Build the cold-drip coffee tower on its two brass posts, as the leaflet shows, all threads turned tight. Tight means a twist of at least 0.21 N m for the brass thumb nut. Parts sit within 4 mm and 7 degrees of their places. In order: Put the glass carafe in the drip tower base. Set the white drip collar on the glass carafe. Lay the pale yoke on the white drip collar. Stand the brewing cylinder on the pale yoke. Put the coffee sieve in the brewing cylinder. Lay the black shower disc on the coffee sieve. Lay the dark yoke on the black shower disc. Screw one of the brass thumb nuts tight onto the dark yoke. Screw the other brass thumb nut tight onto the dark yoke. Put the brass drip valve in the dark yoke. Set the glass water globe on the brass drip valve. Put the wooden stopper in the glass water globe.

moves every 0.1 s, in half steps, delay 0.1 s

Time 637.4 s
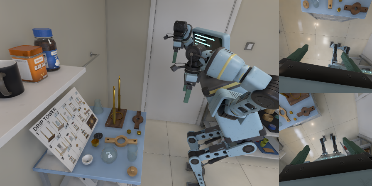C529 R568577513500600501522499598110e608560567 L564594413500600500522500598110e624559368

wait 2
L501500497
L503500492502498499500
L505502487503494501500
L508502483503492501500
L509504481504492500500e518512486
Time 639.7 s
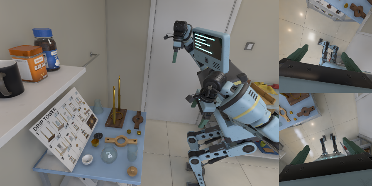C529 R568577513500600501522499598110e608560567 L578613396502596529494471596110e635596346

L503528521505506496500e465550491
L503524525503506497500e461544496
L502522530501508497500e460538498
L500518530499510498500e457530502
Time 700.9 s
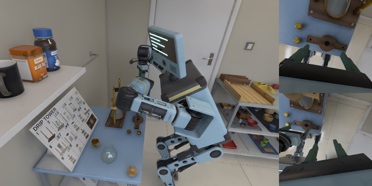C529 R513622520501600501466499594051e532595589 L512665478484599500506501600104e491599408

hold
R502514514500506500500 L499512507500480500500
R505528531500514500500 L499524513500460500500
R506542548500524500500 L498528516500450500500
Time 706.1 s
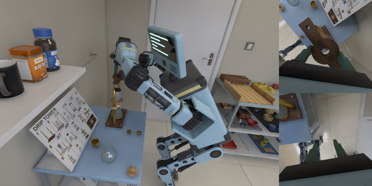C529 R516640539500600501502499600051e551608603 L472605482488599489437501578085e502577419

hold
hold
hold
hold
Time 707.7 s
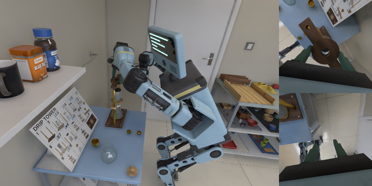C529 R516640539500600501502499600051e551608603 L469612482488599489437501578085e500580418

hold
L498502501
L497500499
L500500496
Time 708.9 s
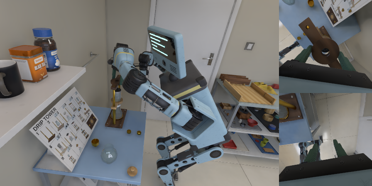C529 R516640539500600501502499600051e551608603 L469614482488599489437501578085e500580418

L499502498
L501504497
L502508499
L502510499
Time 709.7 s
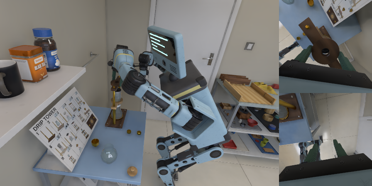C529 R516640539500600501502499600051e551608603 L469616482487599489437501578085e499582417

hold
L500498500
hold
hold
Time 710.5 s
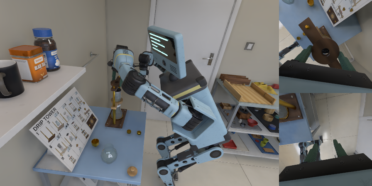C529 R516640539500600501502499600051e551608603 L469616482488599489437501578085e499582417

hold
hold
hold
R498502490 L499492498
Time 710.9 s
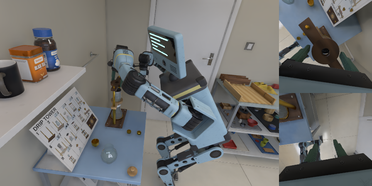C529 R516640539500600501502499600051e551608603 L469616482488599489437501578098e499582417

R496510467 L495472494
R495518439500498500500 L487456480
R494524417500494500500 L473450455500498500500
R492528405500490500500e413490443 L466454430502494499480
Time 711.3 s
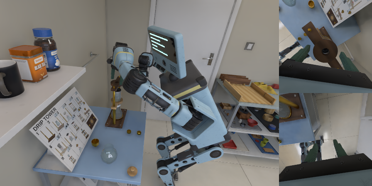C529 R515642532500600501501499600051e544608600 L468611480488599489437501578098e500580417

R494530399500486500500e411492434 L471474410503490497500
R496528399498484501500e414496425 L481498399505488496465
R499528400497484499500e420498420 L491518397505488496500
R499528400499484498500 L503532398505486496487e497522392
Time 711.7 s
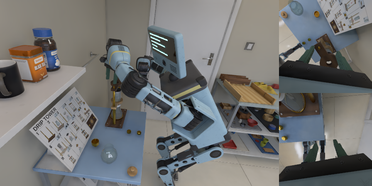C529 R513648510500600502491498600051e524606585 L462605461491599491432501573064e499579402

R499528400500484500500 L512542405504486494500e503528394
R503528400498484501500 L519550410504486494500e509532397
R504528402498484501500 L524562417504488494500
R504528402498484501500 L528566422505488496500
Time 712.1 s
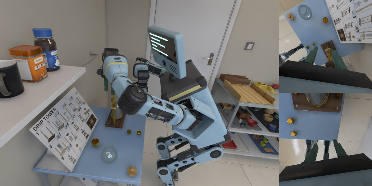C529 R513655488500600502479498598051e509606564 L464614440495600493425501566051e499585379

R503530400498484501500 L530570425505486496500
R504530402500484500500 L529570428505486496500
R504534402500484500500 L528570430505488496500
R501538405498484501500 L523562435505492496500
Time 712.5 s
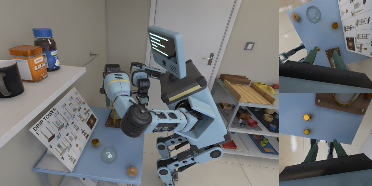C529 R514661469500600502469498595051e501610541 L470628425498600496420500559051e505596358

R496546414498488501500 L516548447e533524450
R493548431498492501500 L509530465
R492546458 L503514483
R491536480
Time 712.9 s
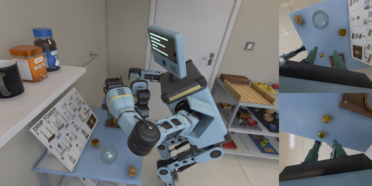C529 R514670448500600502459498591051e499615522 L474640412500600499417501555051e512602346

R495518494
hold
hold
R498500501
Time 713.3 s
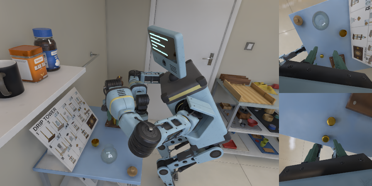C529 R513676444499600501458498591051e500618520 L475641411500600499417501556051e512602346

R498504501
R500514500
R500526500
R500536500500498500500
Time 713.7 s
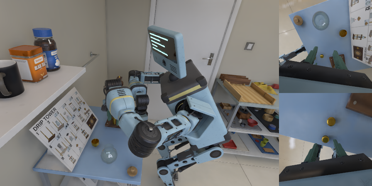C529 R513677444499600501458498591051e500619520 L475641411500600499417501556051e512602346

R500540500
R500536500
R500528500
R500520500e500502496
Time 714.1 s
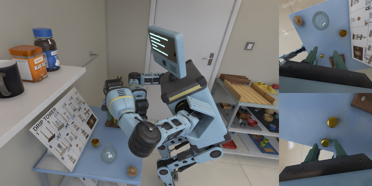C529 R512685444499600502458498591051e500624519 L475641411500600499417501556051e512602346

R500512500
hold
R500500500
R500500500500500500462
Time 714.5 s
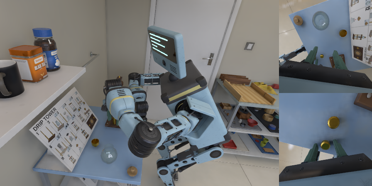C529 R512688444499600502458498591051e500624519 L475641411500600499417501556051e512602346

hold
hold
hold
hold
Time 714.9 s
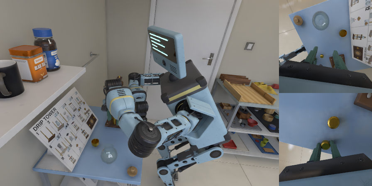C529 R512688444499600502458498591029e500624519 L475641411500600499417501556051e512602346

hold
R502476505
R507452515
R509434529
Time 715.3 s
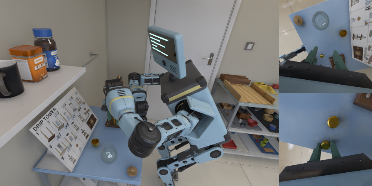C529 R513688444499600502458498591029e500623520 L475641411500600499417501556051e512602346

R511420543
R503412551
R495412553502500499500
R486412552
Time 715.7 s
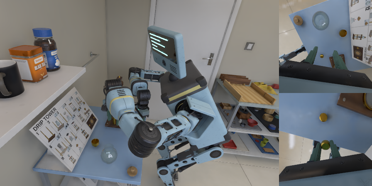C529 R514672452499600501458499591029e499614529 L475641411500600499417501556051e512602346

R479414551
R474416549
R469416549
R466416550e519454548
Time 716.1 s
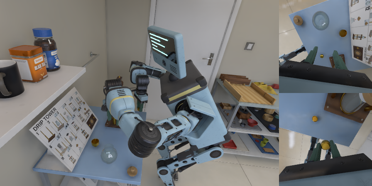C529 R510650464500600501458499591029e501605540 L475641411500600499417501556051e512602346

R463418549e525444546
R462418548e529440540
R460420548e527452536
R459420549e525462532
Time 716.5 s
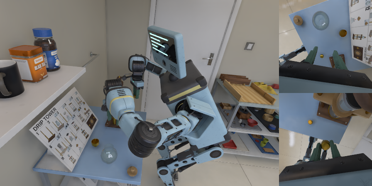C529 R503632475500600501457499590029e507593550 L475641411500600499417501556051e512602346

R458424552e531454530
R453426552e530454524
R449428553
R444436556
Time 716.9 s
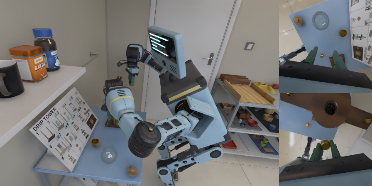C529 R493614487500600501457499590029e513584557 L475641411500600499417501556051e512602346

R438446556
R433466556
R434488549
R450512535
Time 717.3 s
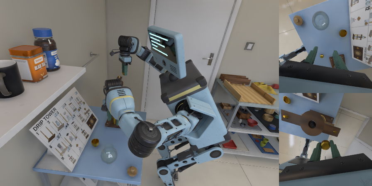C529 R482603498501600501457500590029e515582559 L475641411500600499417501556051e512602346

R469524518
R485518507
R496506502501502502500
hold
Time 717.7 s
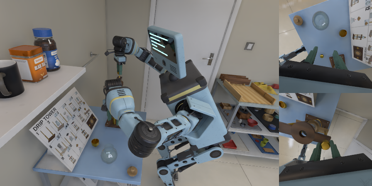C529 R473605504501600501457499590029e514585560 L474641411500600499417501556051e512602346

R500500500
hold
R500504500
R502508499
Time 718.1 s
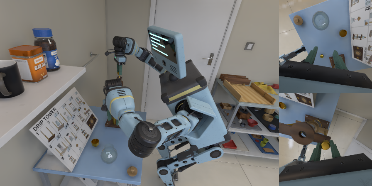C529 R472606504500600501458499591029e514585560 L475641411500600499417501556051e512602346

R502510499
R500510500
R500510500
R500510500
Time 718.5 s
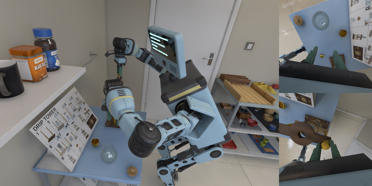C529 R473607504500600501458499591029e514586561 L475641411500600499417501556051e512602346

R500508500e504496505
R500508500e504496505
Re501502502
hold
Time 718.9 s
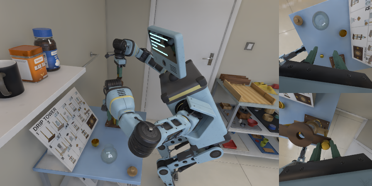C529 R473610504500600501458499591029e514586562 L475641411500600499417501556051e512602346

hold
hold
R502502499500542500500
R502502499500586500500
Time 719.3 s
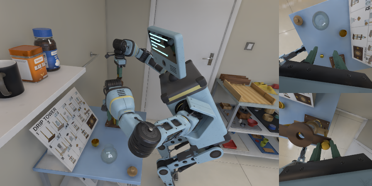C529 R473610504500600501458499591029e514586562 L475641411500600499417501556051e512603346

R502502499500602500500e510482502
R502502499500602500500
R502502499500602500500
R501502497500602500500e512482501
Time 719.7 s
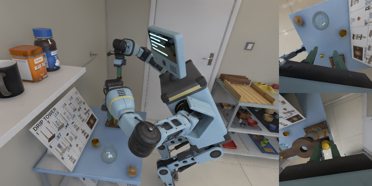C529 R472610504500600501527499596029e516583562 L474641411500600499417501556051e512602346

R501502497500602500500
R501502497500604500500
R501502497498604501500
R501502497498602501500e513478501
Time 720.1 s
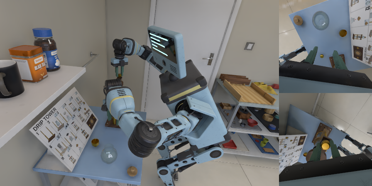C529 R473610505500600501582499558029e518580562 L475641411500600499417501556051e512602346

R501502497500602500500
R501502497500602500500
R501502497498602501500 L500500500
R501502497500604500500e515476495
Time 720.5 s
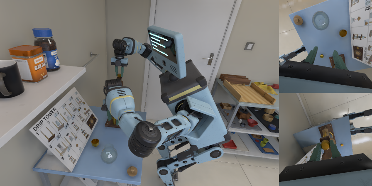C529 R473610505500600501597500474029e520575561 L475641411500600499417501556051e512602346

R499502498500602500500
R499502498501602502500e508488499
R499502498501602502500
R499502498500602500500e500500500
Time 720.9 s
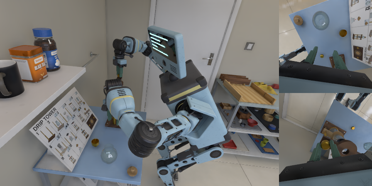C529 R473610504500600501558500418029e523571561 L475641411500600499417501556051e512602346

R499502498500602500500e498504501
R499502498501602502500e498504501
R499502498501602502500
R499502498500604500500e502498499
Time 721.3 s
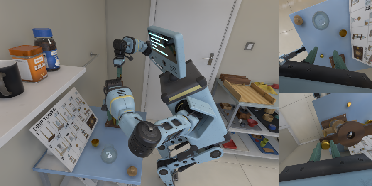C529 R473610504500600501474501403029e523571561 L475641411500600499417501556051e512602346

R499502498500602500500e498504501
R499502498500602500500
R500502500500602500500e498502501
R500502500501594502500
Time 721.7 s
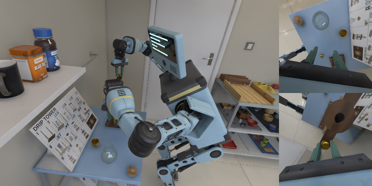C529 R473610504500600501419500442029e523570560 L475641411500600499417501556051e512602346

R500502500500560500500
hold
hold
hold
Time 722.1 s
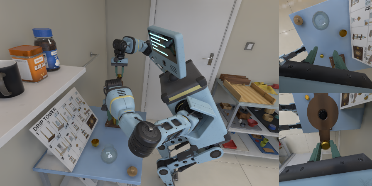C529 R473610504500600501400500494029e523570560 L475641411500600499417501556051e512602346

R500500500500500500500
hold
hold
hold
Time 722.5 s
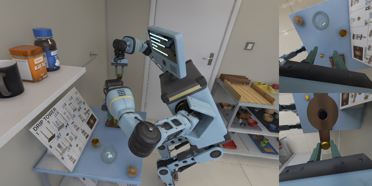C529 R473610504500600501400500494029e523570560 L475641411500600499417501556051e512602346

R500502500500500500510
R500502500500494500500e492514506
R500502500500454500500e483530510
R500502500500412500500
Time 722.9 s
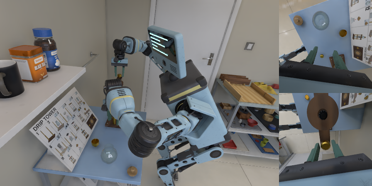C529 R473610504500600502400500494039e523571560 L475641411500600499417501556051e512602346

R500500500500394500500
R500498500500392500500
R500500500500392500500
R498502501500394500500e494510501
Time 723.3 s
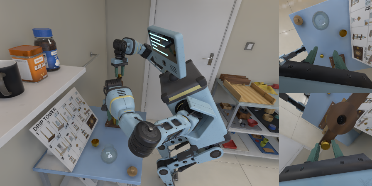C529 R473610504500600501432500427039e519577562 L475641411500600499417501556051e512602346

R500502500502394499500
R502498499502392499500
R500500500500390500500e491514500
R498500501499392498500
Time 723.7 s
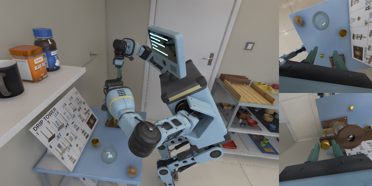C529 R473610504500600501496501400039e517581562 L475641411500600499417501556051e512602346

R500500500500392500500
R500502500500392500500
R500500500502390499500
R500500500502390499500
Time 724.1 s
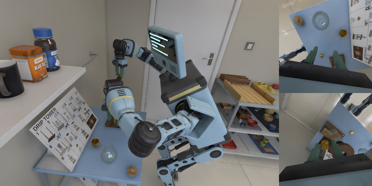C529 R473610504500600501578501437039e515585562 L475641411500600499417501556051e512602346

R500500500500390500500e492512497
R500500500499390498500
R500500500501394497500
R500500500502396499500e497504497
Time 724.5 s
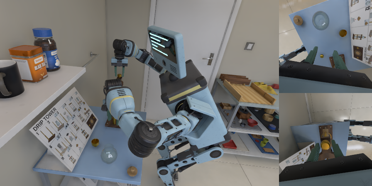C529 R473610504500600501600500506039e513588561 L475641411500600499417501556051e512602346

R500500500500396500500e503494501
R500500500500396500500e505490502
R500500500500396500500
R500500500500394500482
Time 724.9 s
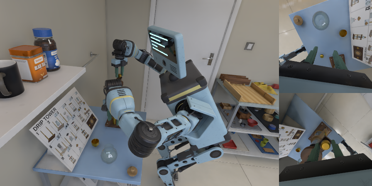C529 R473610504500600502557499582039e513588561 L475641411500600499417501556051e512602346

R500502500502424499500e497504497
hold
R500498500500528500500e507484501
R500500500500578500500
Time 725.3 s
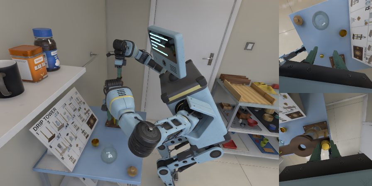C529 R473611504500600502507498600029e512589561 L475641411500600499417501556051e512602346

R500500500500604500500
R500500500500610500500e512478501
R500500500498610501500
R500500500499608503500
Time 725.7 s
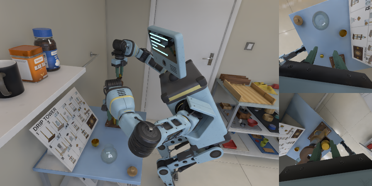C529 R473611504500600502570498572029e515585562 L475641411500600499417501556051e512602346

R500500500501608502500
R499500498500610500500
R499500498499610503500e514478502
R499500498499610503500
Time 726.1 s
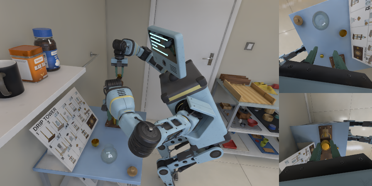C529 R473611504501600502600499507029e516582562 L475641411500600499417501556051e512602346

R500500500501608502500
R500500500501608502500
R499500498501610502500e514476498
R499500498501610502500
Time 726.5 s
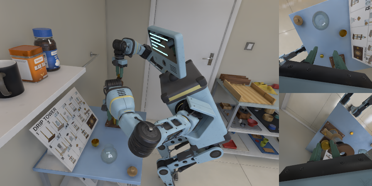C529 R473611504501600501564500423029e519578562 L475641411500600499417501556051e512602346

R499500498501610502500
R499500498501608502500e517474494
R499500498501608502500
R499500498501608502500
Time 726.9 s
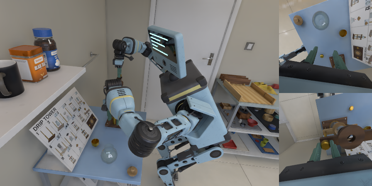C529 R473611504500600501496501400029e522572561 L475641411500600499417501556051e512602346

R499500498501610502500
R499500498501610502500e517474490
R499500498500608500500
R499500498500606500500e505492496
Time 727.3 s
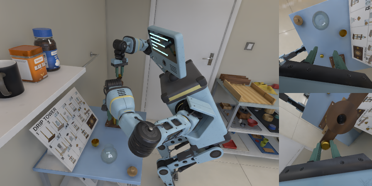C529 R473611504500600501417500444029e525567559 L475641411500600499417501556051e512602346

R499500498501576502500
R499500498500532500500
hold
hold
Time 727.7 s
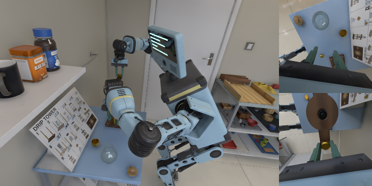C529 R473611504500600502400500496029e526565558 L475641411500600499417501556051e512602346

R500500500500500500500
hold
hold
hold
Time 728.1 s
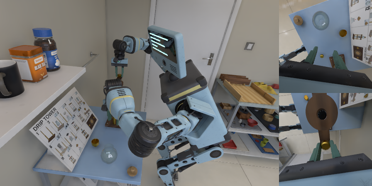C529 R473611504500600502400500497029e526565558 L475641411500600499417501556051e512602346

R499500498500500500510
R499500498500492500500e490516507
R501500497500454500500e473544519
R500500500500414500500
